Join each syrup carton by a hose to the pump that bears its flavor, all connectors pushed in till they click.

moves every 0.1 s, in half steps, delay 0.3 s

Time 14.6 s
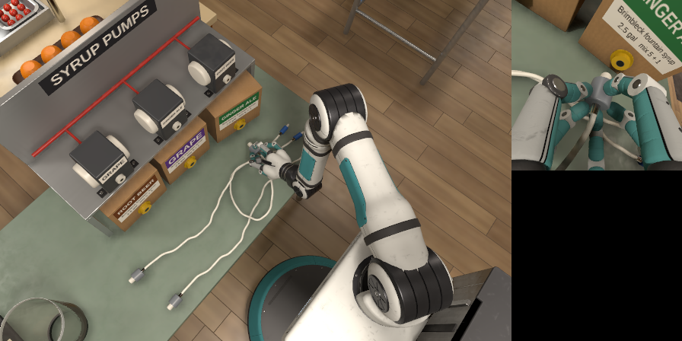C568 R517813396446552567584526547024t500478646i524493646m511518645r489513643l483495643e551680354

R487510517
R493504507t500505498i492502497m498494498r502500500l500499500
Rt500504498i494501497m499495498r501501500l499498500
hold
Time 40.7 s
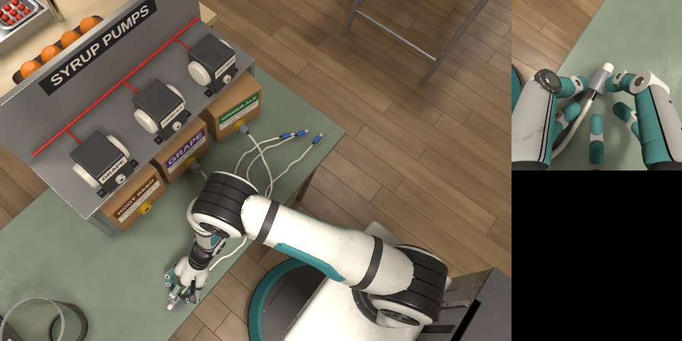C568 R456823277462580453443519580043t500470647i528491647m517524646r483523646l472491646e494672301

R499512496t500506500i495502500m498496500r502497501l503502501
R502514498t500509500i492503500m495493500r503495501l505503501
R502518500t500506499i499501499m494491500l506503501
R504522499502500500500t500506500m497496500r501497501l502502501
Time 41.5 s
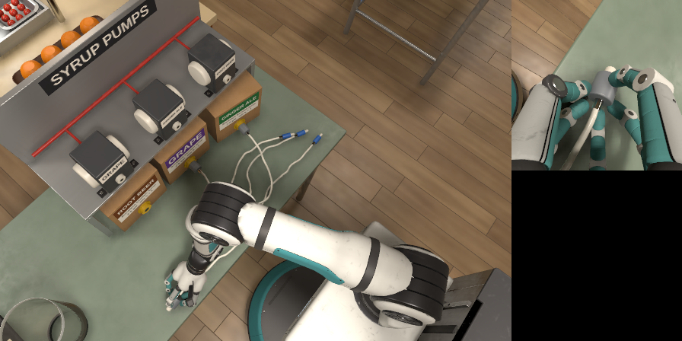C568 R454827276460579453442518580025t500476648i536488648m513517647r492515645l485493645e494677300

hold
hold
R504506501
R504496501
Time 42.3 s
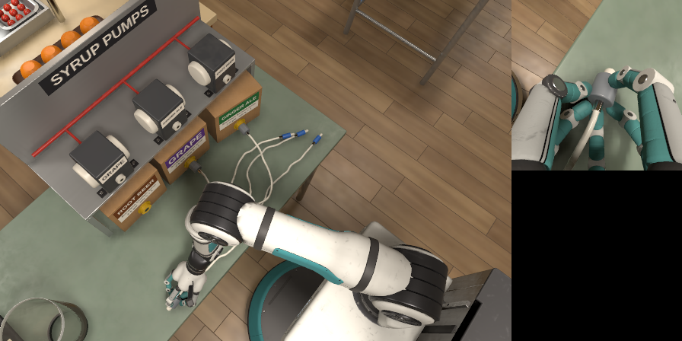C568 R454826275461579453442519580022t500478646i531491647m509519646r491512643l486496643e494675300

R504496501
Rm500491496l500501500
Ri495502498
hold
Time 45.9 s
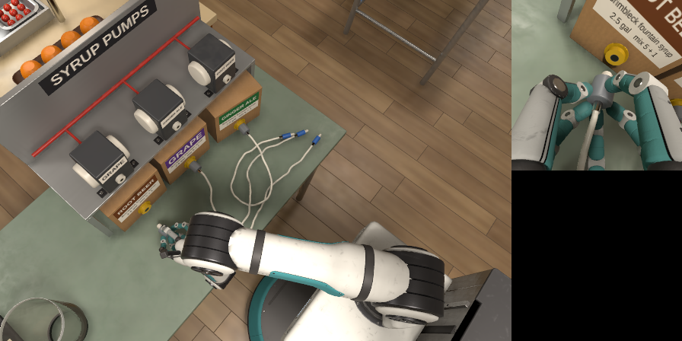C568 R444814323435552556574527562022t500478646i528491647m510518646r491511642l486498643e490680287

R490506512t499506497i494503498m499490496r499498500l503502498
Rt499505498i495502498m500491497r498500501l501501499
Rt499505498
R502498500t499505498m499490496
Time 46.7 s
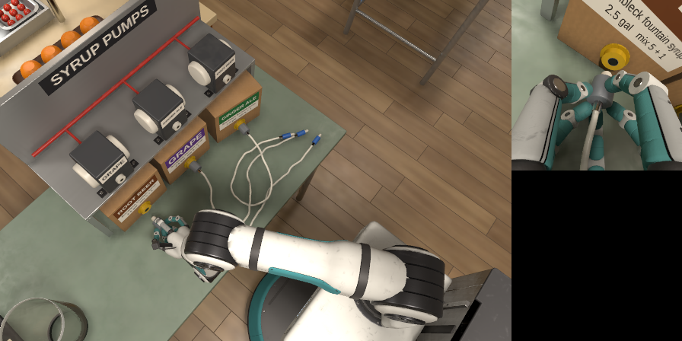C568 R439818328436552557575526560022t500478646i528491647m511518646r490511643l486497643e491685289

R490506518503498504500
R492506520503498504500
R493506518503498505500t499505497m498490495r501501500l500501500
R493504516503498504500
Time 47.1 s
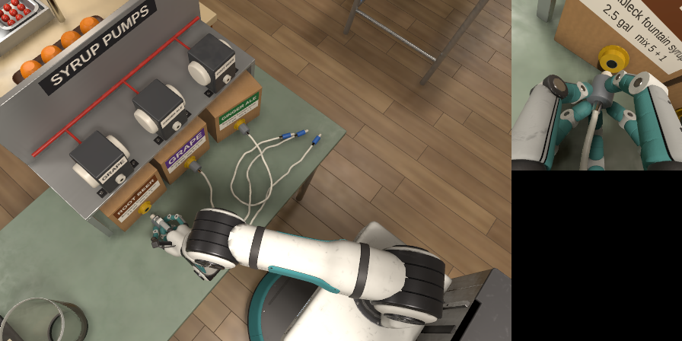C568 R437820330435549557574527561022t500478646i528491647m511518646r490511643l486496643e491688291

R488500513
R486496513t499505498m499490496l499502500
R488496513
R492498512
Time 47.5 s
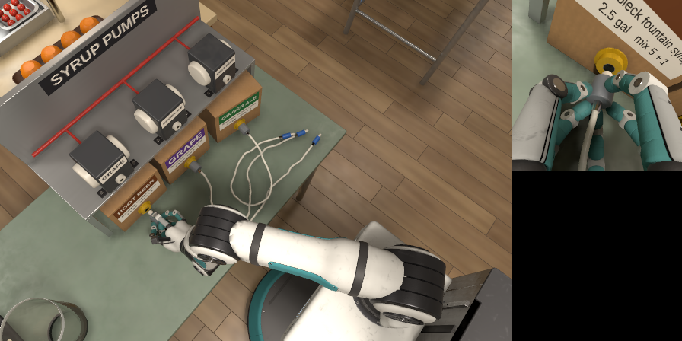C568 R435821334433547557573527563022t500478646i528491647m510518646r491511643l486497643e492691294

R492498510
Rt499506498r500499500l501498500
R497496505t499506497r500498499l502498499
Rt499507497m498488495r501497499l503499499
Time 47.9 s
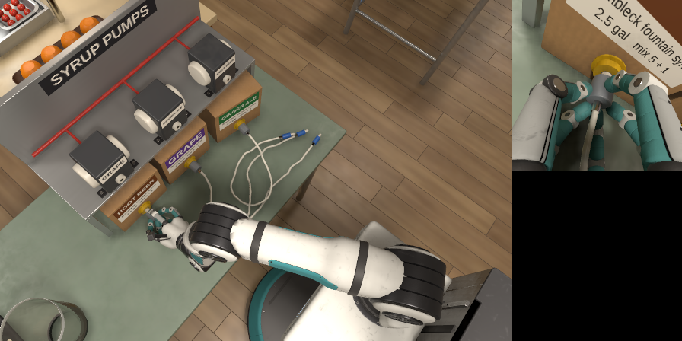C568 R433821336433547557573527563023t500478646i527491647m510518646r491512643l485498643e492691295

Rt499508496i494504498m497487494r501497498l504500498
Rt499508497l503501499
Ri487504495m496491496r503498499l504499499
R496496503
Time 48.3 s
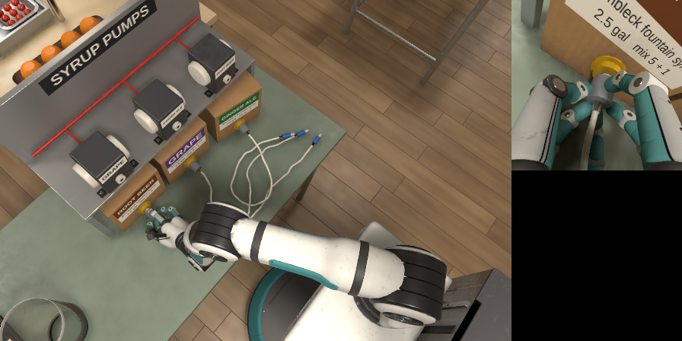C568 R432821336433547557573527563022t500478646i528491647m510518646r491511643l486497643e493691295

R493496507
R490496510
R488494513
R485494515
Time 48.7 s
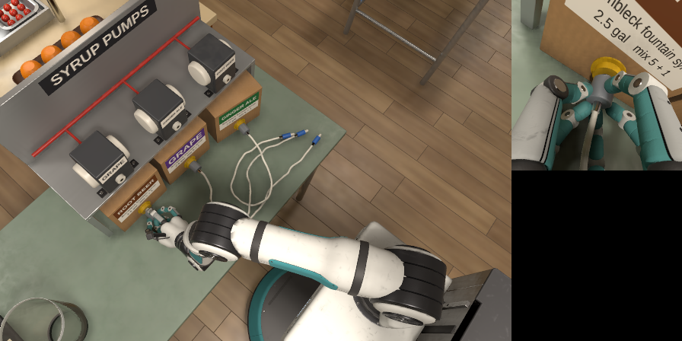C568 R432821337433547557573527563022t500479647i527492647m509519646r491511643l486497643e493691295

R481494518
R479494519
R479494519
R483494516
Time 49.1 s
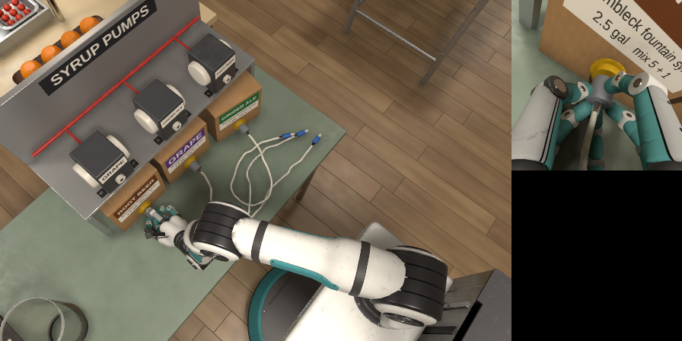C568 R431821337433548557573527563022t500479647i526492647m509519646r490511643l485497643e493692296

hold
hold
hold
R492496510
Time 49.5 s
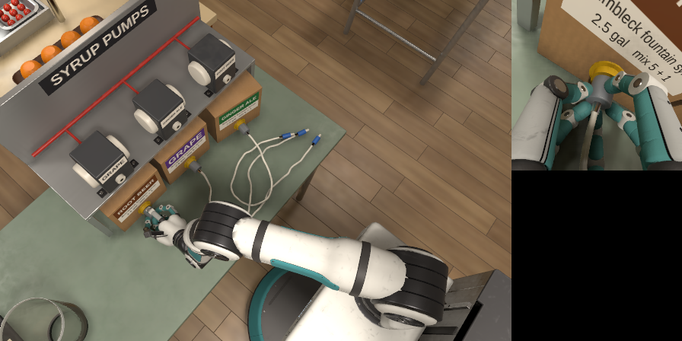C568 R430821338433548557573527563022t500479647i527492647m509519646r490511643l485497643e493691296

R499498504t500503498i492502497m500495498r500503501l499498501
R504498499t500495500i498500499m505502500r495510503l491495503
R505498497t500492500i502499500m508506500r492513503l486494503
R507500496t500492500m509506500r492513503l485494503
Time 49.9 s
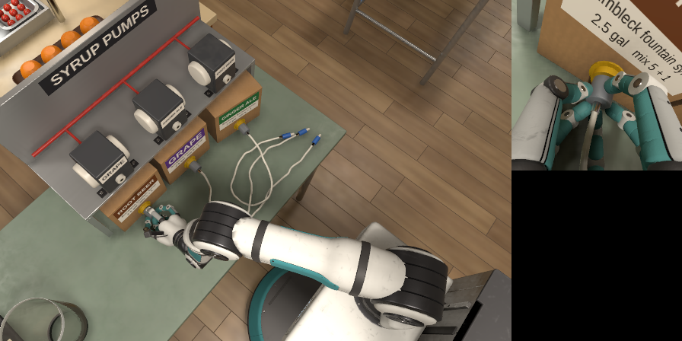C568 R430821338433547557573527563022t500478647i526492647m509519646r490511643l486497643e493691296

R511500494i502500500m506505501r496507501l491497501
R509498494t500498500m503502501l497499501
R507496494
hold
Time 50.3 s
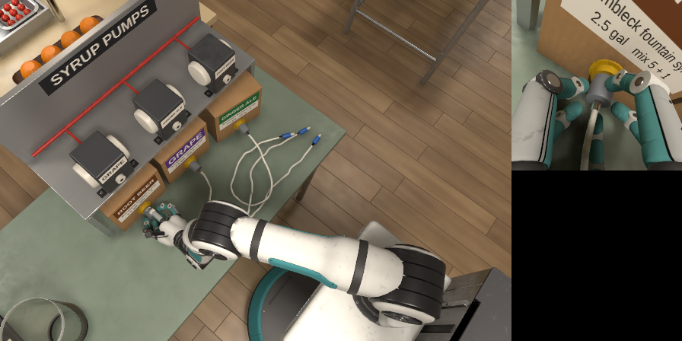C568 R431821337433547557573527563043t500470647i529490647m517524646r483524646l472491646e493692296

Rm499500500
hold
hold
hold
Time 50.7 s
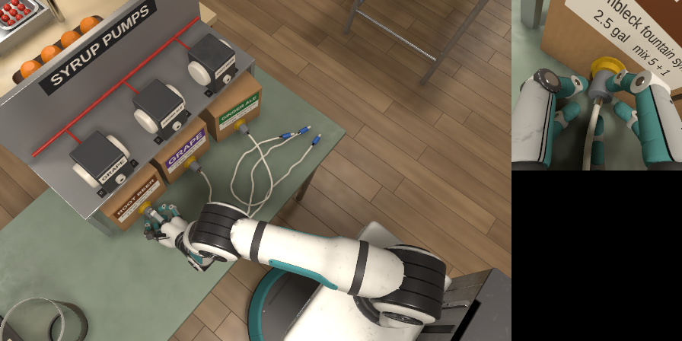C568 R432821336433547557573527563045t500469647i529491647m518525647r483525646l471491647e492691295

R513488493t500504500i496501500m498497500r501497500l504501500
R521476485t500505500i495501500m498496500r502496500
R531462481498502500500t500502499i497501499m499497499r501498499l503501499
R541452483498506500500t500505498i492502497m495493497r505494498l508502497
R555438497496512501500t500501500i499500500m499499500r501499500l501500500
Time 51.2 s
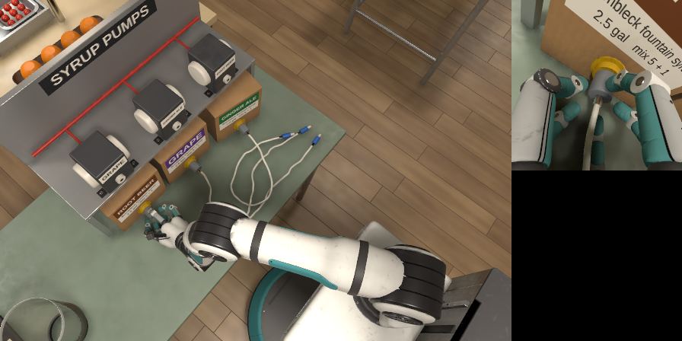C568 R433820335433547557573527563042t500471647i528491647m517524647r483523646l473491647e492689294

R564430511494520501500t500502500i497501499m498497499r502498499l504501499
R566434531492526502500t500504499i494502498m496495498r503495498l506502498
R567446546492530500500t500499500i501500500m500501500r500501500l499500500
R566460554492534500500t500499501i503499502m502503502r498502502l497499502
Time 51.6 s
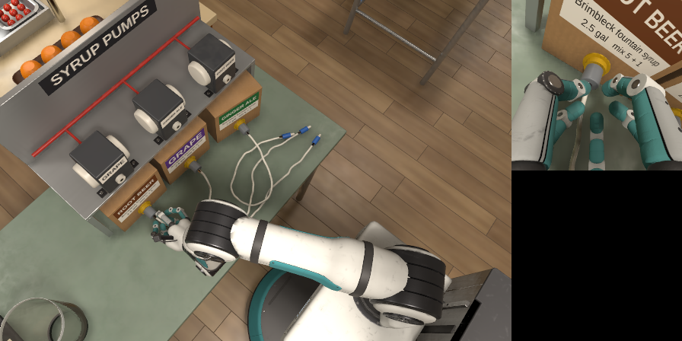C568 R443808333436548560577529557032t500475646i523492646m514519646r486520645l478493646e492674293

R566472554490536500500m503504502l495498502
R567482556490536502500t500499501l497499501
R567488556490534502500i501500500
R567492556490534500500
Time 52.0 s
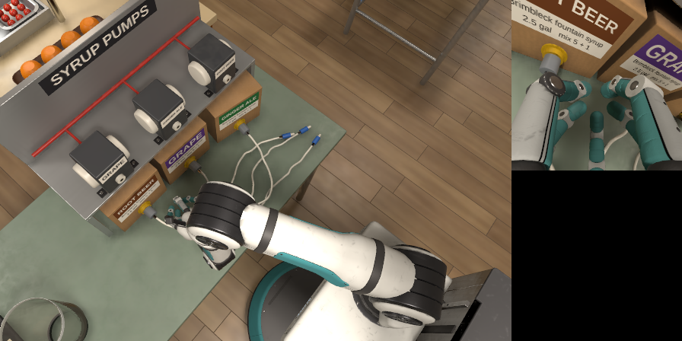C568 R457798343451553570587533537033t500475646i523493646m514519646r486520646l478493646e495663298

R566494554490534500500
R566496554490534500500
R565496556490534500500
R565498556490534500500
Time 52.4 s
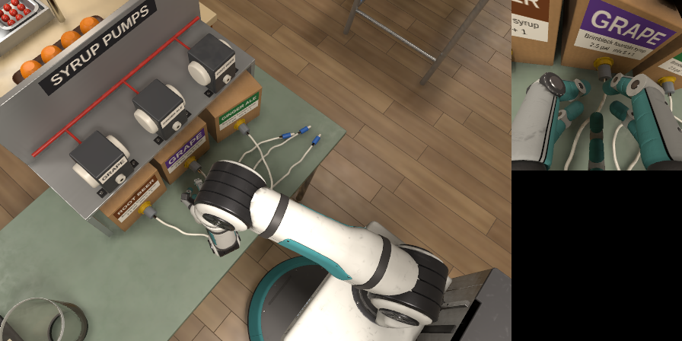C568 R472796355469558575593535511035t500475647i524492647m515520647r485520647l476492647e499658306

R566500554490534500500
R566500554490534500500
R567500556490534500500
R567500556490534500500
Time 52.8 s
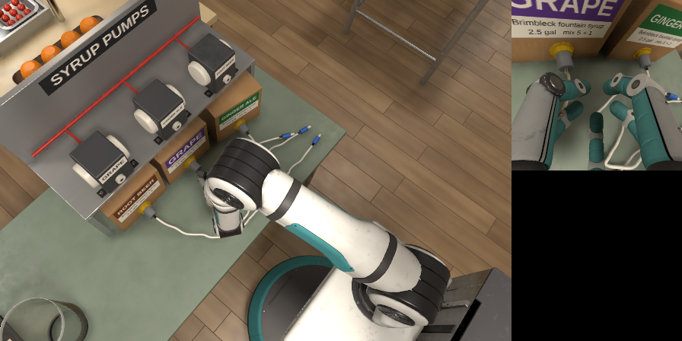C568 R486796367488564576592535485035t500475647i524492646m515520647r485520647l476492647e505655314

R567500556490534500500
R565498556490534500500
R565498556490534500500
R567500556490534500500
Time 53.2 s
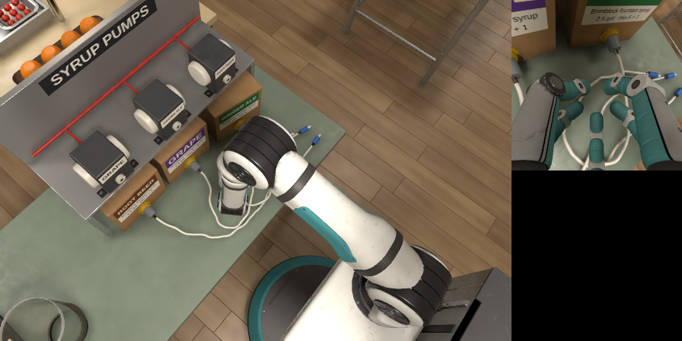C568 R501797379506570571585534459035t500475647i524492646m515520647r485520647l476492647e512653323

R567502556490534500500
R567502556490534500500
R567500556490534500500
R566502554490534502500
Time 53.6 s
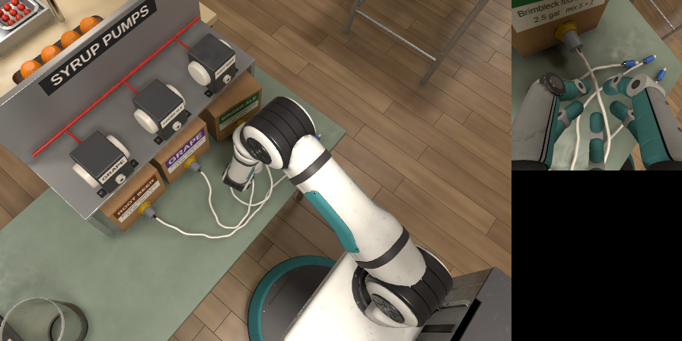C568 R515798391523575562572529437035t500475647i524492646m515520647r485520647l476492647e521653332

R567504556490534502500
R567508558490532500500
R567514556490532500500
R561524549492528500500
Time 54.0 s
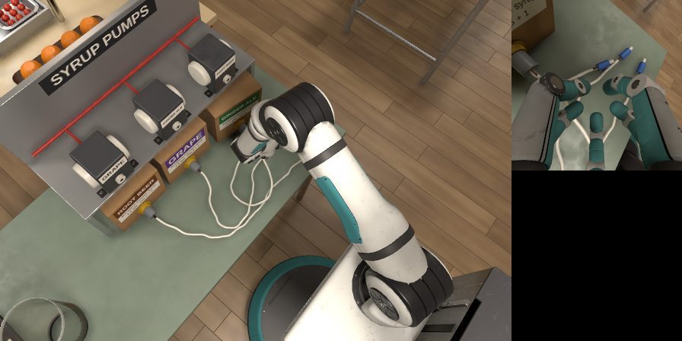C568 R529798402537580548553525419035t500475647i524492646m515520647r485520647l476492647e530655340

R554534542494520499500
R541538528496512501500
R528536519500506500500
R518528510
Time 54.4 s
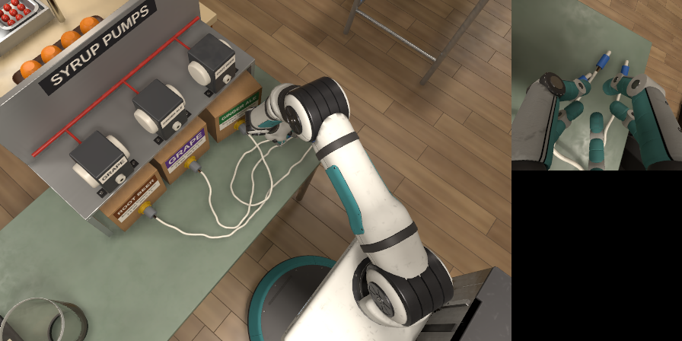C568 R543803414546583533534518408035t500475647i524492646m515520647r485520647l476492647e539665348

R511520504500500500500
hold
R502500500
hold
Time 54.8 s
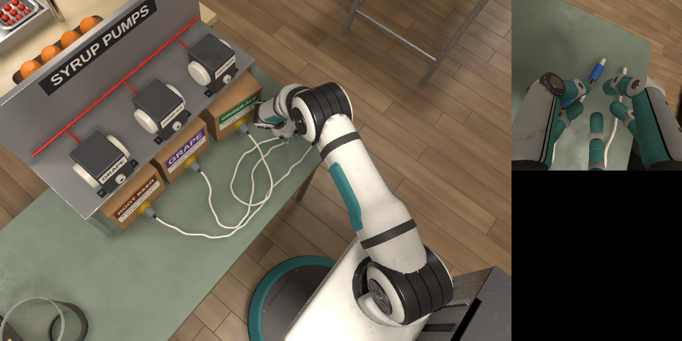C568 R549811418547583530530517406035t500475647i524492646m515520647r485520647l476492647e541672350

hold
hold
hold
R500498498
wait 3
R509512504500506500500
R517528511502510500500
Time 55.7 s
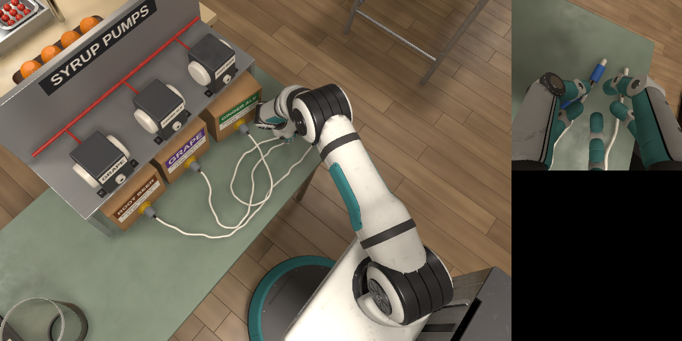C568 R549811418547583530530517406035t500475647i524492646m515520647r485520647l476492647e541672350

R526544517502514500500
R531552520500514500500
R530550516500510500500
R525540513502506500500
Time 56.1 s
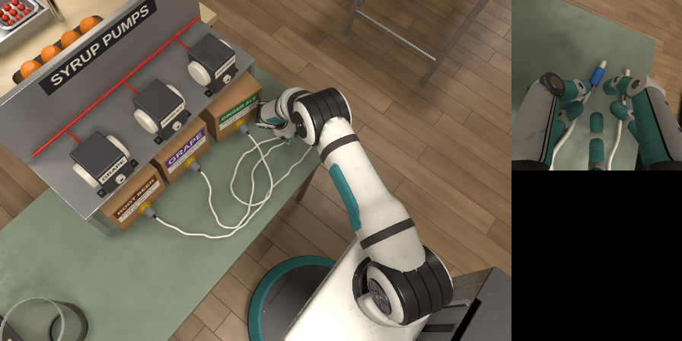C568 R552817420549583527523517404035t500475647i524492646m515520647r485520647l476492647e543680351

R518526509
R511516504t500502500i499500500m499499500r501499500l501501500
R508514500t500505500i495501500m497496500r502497501l503501501
R506516499t500509500i492503500m495493500r502495501l505502501
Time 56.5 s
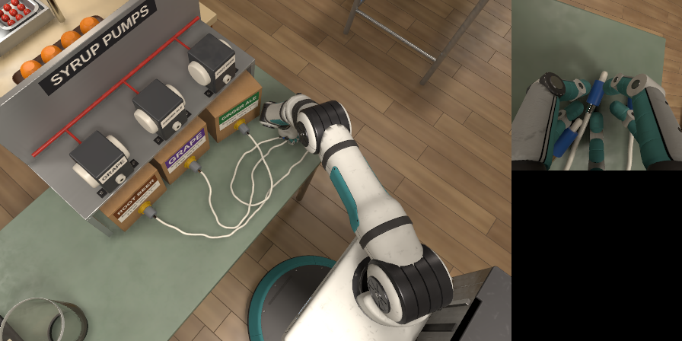C568 R557826424551583524518517403033t500475647i524492646m515520647r487519646l478492646e546691352

R505518497500500500500t500510500i490503500m494491500r503493502l506503502
R505516497t500505500i495502500m497496500r498498503l499502503
R505518495t500500499i499500500m497496500r499497502l501502502
R507518496t500506497i491502496m497495497r500495498l502503498
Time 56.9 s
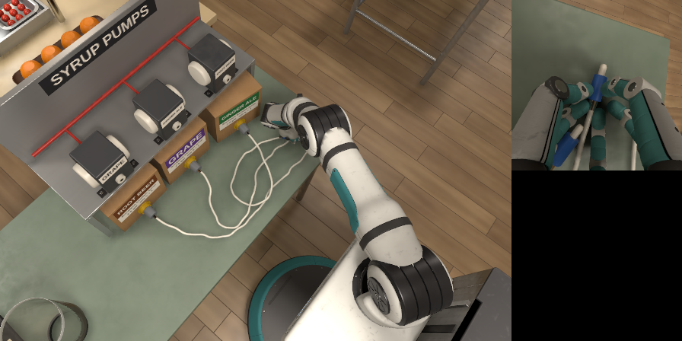C568 R557827424550583525518518403019t500482647i520494647m511515647r493514645l486493645e547693352

Rt500509496i487504494m495493495r501493496l505504497
hold
Ri487503495m496496497
R509514494
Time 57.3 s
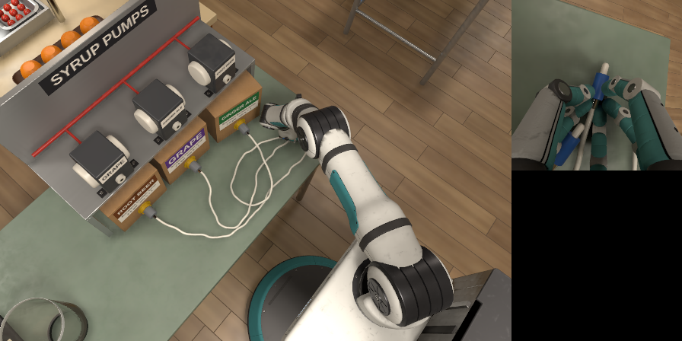C568 R557827424551582525518518403012t500484647i521494648m508510645r495513645l488494645e546694352

R509508494
R509500494
R507488494
R507478494
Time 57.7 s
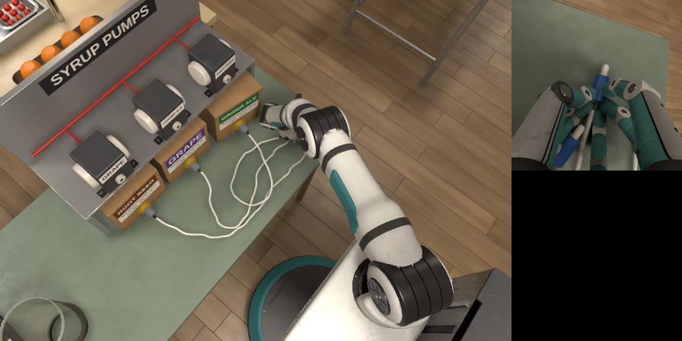C568 R557827424551582526519519404011t500485647i521495648m507508644r495513645l488495645e546694352

R504480497
Rr501493497
hold
hold
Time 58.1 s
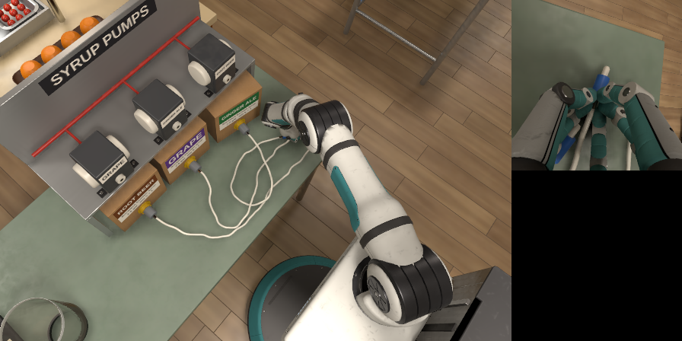C568 R558824424550583525518518403009t500488646i512496645m506508644r494513645l488495645e547689353

R502482498
R502464498
R500444498
R494434491500496500500
R474426475500488498500
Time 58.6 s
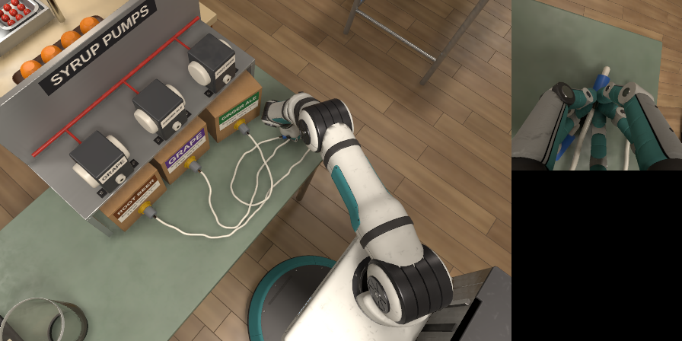C568 R558822424550583525518518403008t500488645i512496645m506508644r494513645l488495645e547685353

R454428456502478498500
R439442443504470497500
R432460436503466495500
R429470433503464495500
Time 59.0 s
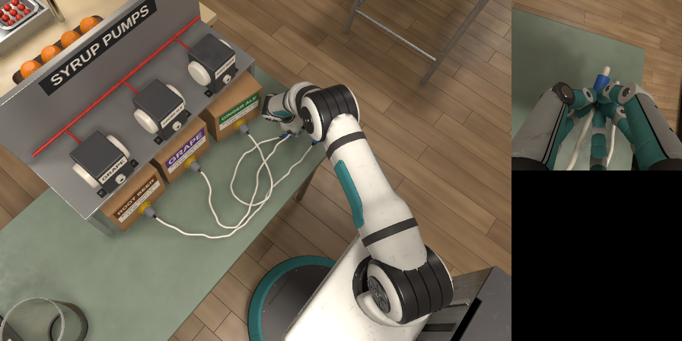C568 R554808421549582528525518405008t500488645i512496645m506508644r494513645l488495645e543668351

R429470435503464495500
R429470435503464495500
R429470435501464496500
R431470434501464496500
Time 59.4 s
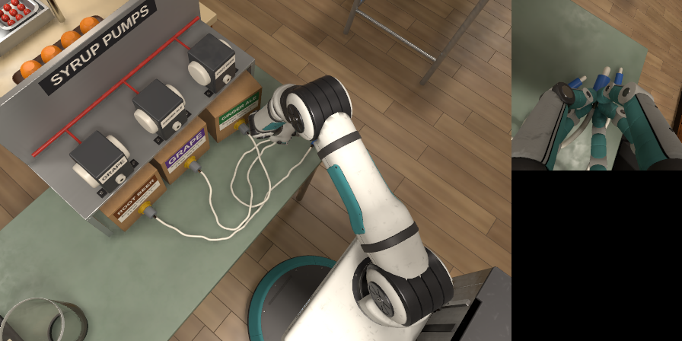C568 R539799408542580543549519415008t500488645i512496645m506508644r494513645l488495645e533655342

R431470434503464495500
R431470434504464497500
R429470435504464497500
R432470436503464495500
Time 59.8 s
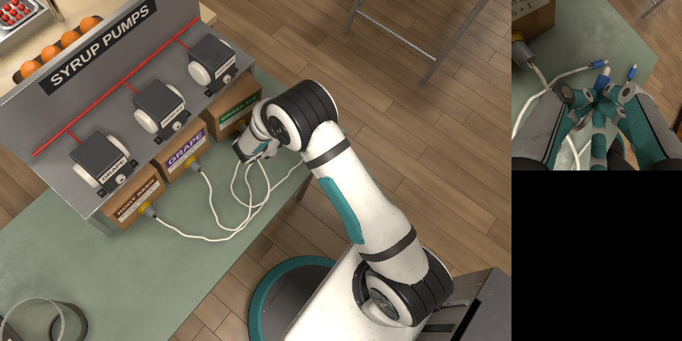C568 R523793394532578554571519432008t500488645i512496645m506508644r494513645l488495645e524647332

R432468436503464495500
R432468438504464497500
R432470438502464498500
R432470438501464496500
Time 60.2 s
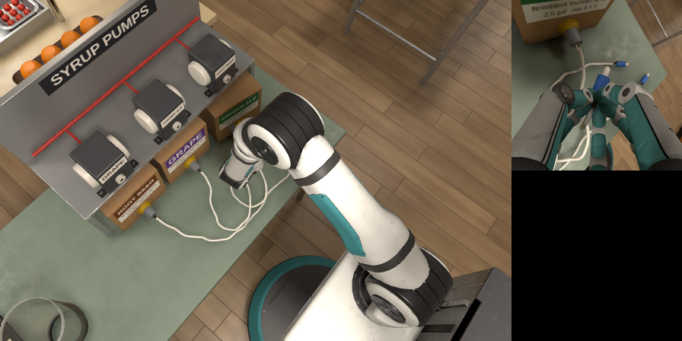C568 R507786381518575563587518454008t500488645i512496645m506508644r494513645l488495645e517640320

R432470436503464495500
R432470436504464497500
R430468439504464497500
R433470440503464495500
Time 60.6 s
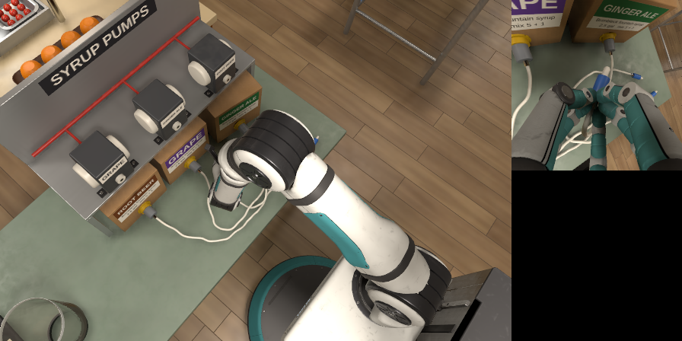C568 R491780367503573568597515480008t500488645i512496645m506508644r494513645l488495645e512635309

R433468440501464496500
R432468438502464498500
R432468438504464497500
R432470438503464495500
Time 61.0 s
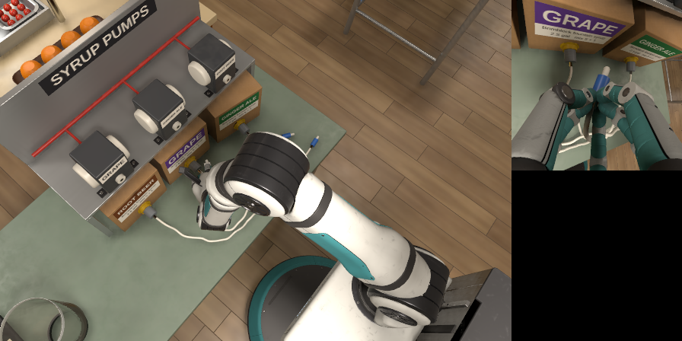C568 R475773354487572568599512507008t500488645i512496645m506508644r494513645l488495645e510630298

R433470440502464498500
R433470440502464498500
R431468443504464497500
R430472457504468497500
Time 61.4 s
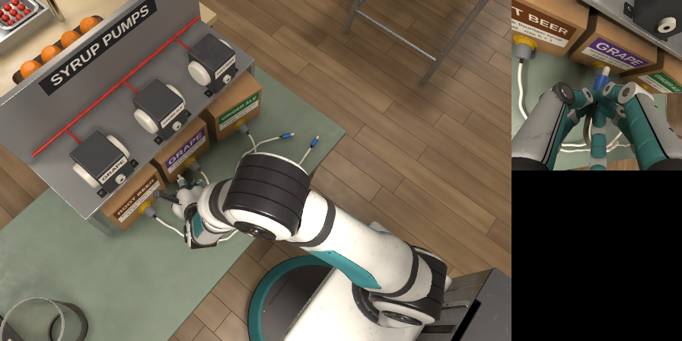C568 R459767340471571564594509533008t500488645i512496645m506508644r494513645l488495645e511626289

R432478475502474498500
R440484498500484498500
R454490516500492500500
R470494521500496500500
